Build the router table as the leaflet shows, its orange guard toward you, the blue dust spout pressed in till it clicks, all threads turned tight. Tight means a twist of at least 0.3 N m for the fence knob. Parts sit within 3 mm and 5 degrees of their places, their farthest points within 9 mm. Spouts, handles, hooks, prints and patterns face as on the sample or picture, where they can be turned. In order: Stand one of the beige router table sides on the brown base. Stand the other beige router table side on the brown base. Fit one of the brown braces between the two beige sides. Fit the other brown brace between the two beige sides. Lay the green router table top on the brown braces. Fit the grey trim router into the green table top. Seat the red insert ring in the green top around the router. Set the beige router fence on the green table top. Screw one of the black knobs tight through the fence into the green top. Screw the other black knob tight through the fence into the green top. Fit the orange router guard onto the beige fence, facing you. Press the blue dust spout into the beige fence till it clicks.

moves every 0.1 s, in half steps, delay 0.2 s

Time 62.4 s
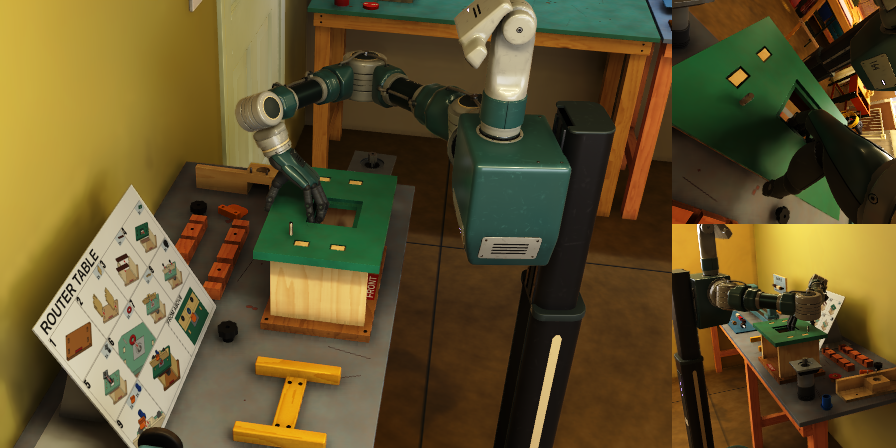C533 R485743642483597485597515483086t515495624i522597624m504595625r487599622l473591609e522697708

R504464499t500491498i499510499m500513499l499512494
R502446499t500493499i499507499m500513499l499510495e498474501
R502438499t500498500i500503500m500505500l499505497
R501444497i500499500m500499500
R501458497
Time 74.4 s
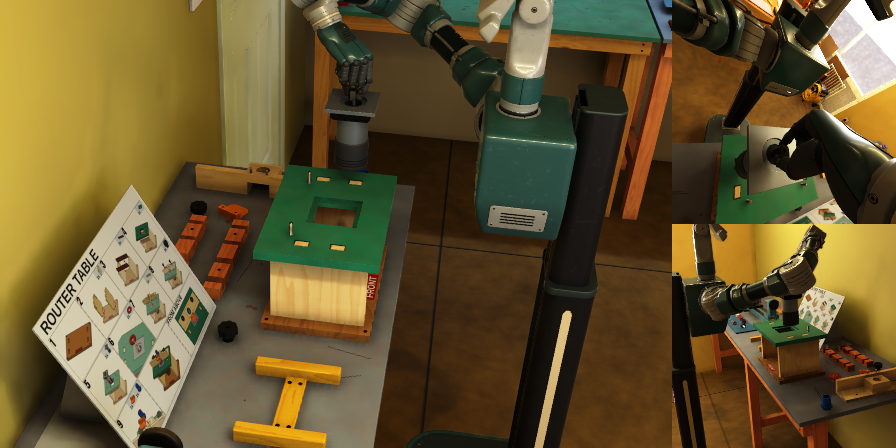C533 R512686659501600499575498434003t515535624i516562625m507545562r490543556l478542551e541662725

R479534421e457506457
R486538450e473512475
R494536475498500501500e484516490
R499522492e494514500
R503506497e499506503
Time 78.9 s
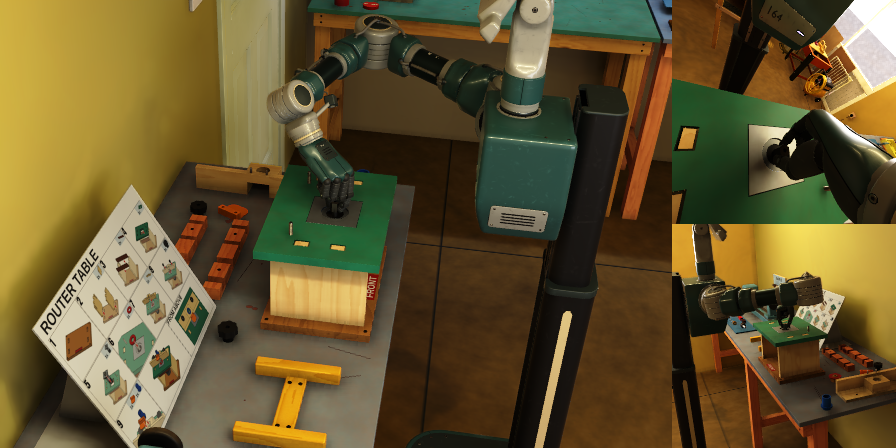C533 R506735638501600498576498435003t515536624i516561625m507545562r490543556l478542551e528682718

R501504497t502512496i502489496
R501498497t500499500i500501500
R501496497i500501500
R503494497t500498500i500501500
R504482499t500498500i500501500
R502468499t500494500i500505500m500500502r500499501l500499501
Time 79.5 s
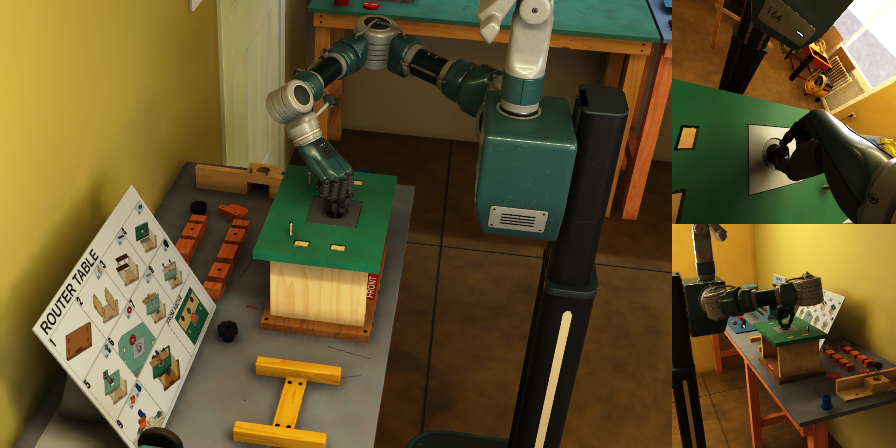C533 R506735638501600498576498435007t515533624i516564625m507545562r490543556l478542551e528682718

R501460497t500487500i500511500m500499506r500499502l501497503e504478501
R501466497t500484500i500516500m500498507r500498506l500499504e504478501
R501480497t500482500i500518500m500499507r500499504l501499503
Rt500483500i499518500m500500506r500497504l501500505
R501498497t500482500i499517500r500498503
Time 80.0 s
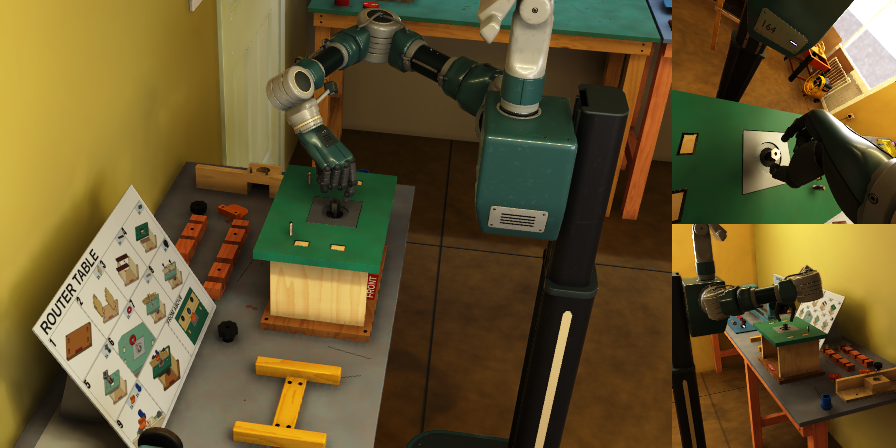C533 R506727638501600498576498435031t515516625i516581625m507543570r490541560l478540554e529677718

Rt500482500i500517499r500499503l500500504
Rt500483498i500513498
Ri501507498m500500501r500500501
Ri502502500m499500509
Ri505501500m498508528r500500501
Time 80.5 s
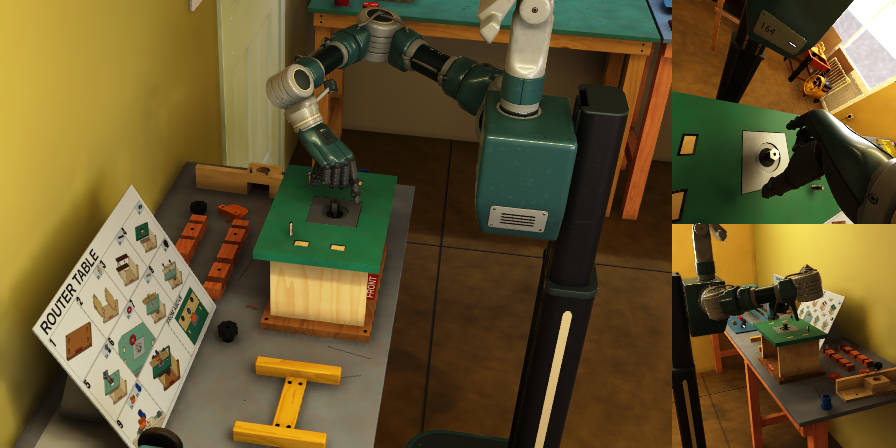C533 R506727638501600498576498435070t515490624i515605624m506543574r490539564l478539559e529677718

Ri507502500m499535546r500501501
Ri506501500m500557540r500501501
Rm501552521r500501501
Rm502528503
Rm501512499
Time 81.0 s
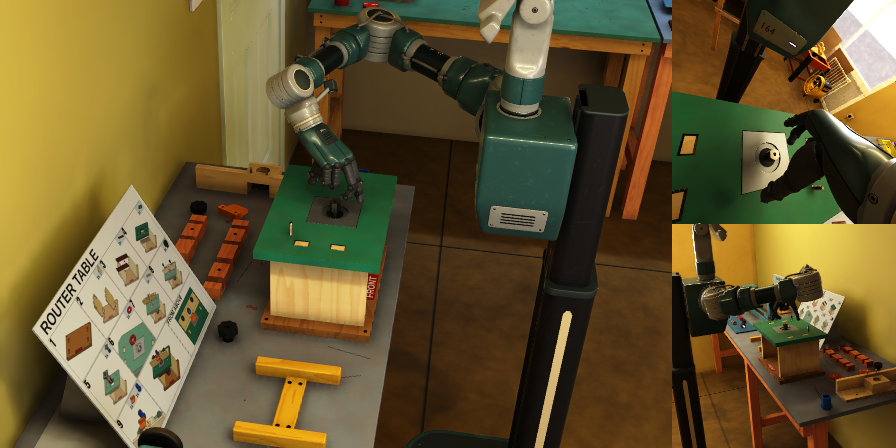C533 R506727638501600498576498435096t515488623i523606624m505595626r490540566l478539559e529677718

hold
Rt500502501m500499500
R499490509500502500500t500511501i500494501m500491500
R493474525500506500500t500517501i500489501m500487500
R482464556501522502500i500486500m500487500
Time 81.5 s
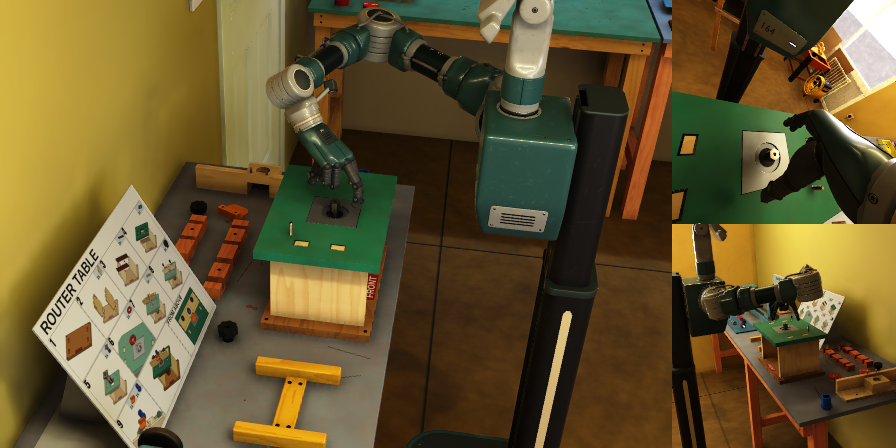C533 R505727639501600498576498435096t515491624i523604625m506602625r490540566l478539559e529677718

R468466586501544502500t500510500i500488500m500488500e564494564
R461474609501562502500i500495500m500495500e582494573
R459482616500568500500t500502500m501500500e587500569
R459490616502570499500t500508500i500496500m500498500r500500499e584506559
R457496614502570499500t500501500i500497500r500500501e576512549
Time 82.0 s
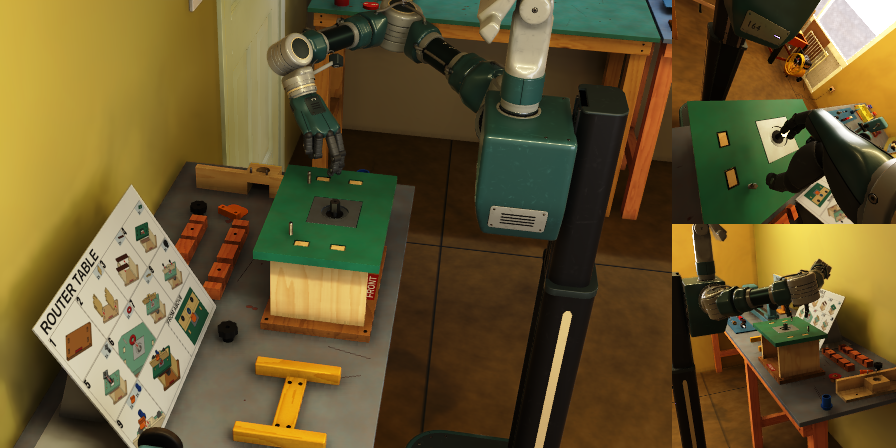C533 R498719661500600498545498410066t515508624i523589625m506588625r490540566l478539559e545676733

R457504614503570501500t500504500r499500500e572514542
R457512614503570501500t500497500i500499500r500500501e568514535
R460532607503564501500
R465556595502556499500
R477586566502538499500
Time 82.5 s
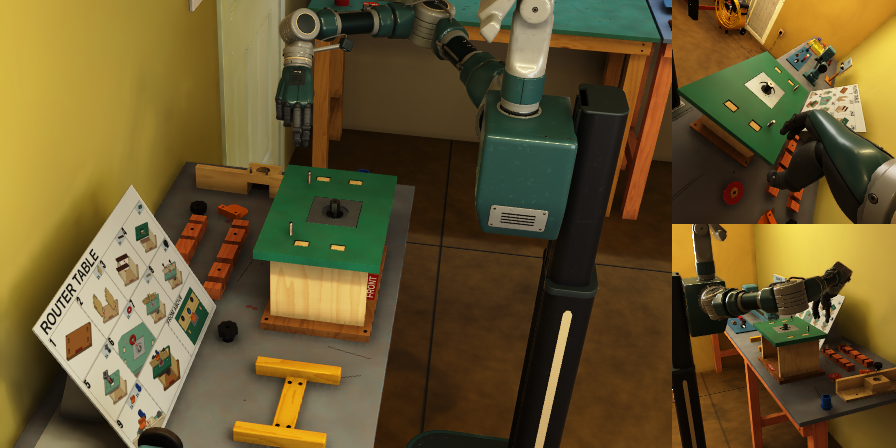C533 R486724694499600499480499402061t515509624i523585625m506585625r490540566l478539559e563679743

R489608531e511530507
R499622504
R502626493
R503626495
R501622497e484540495
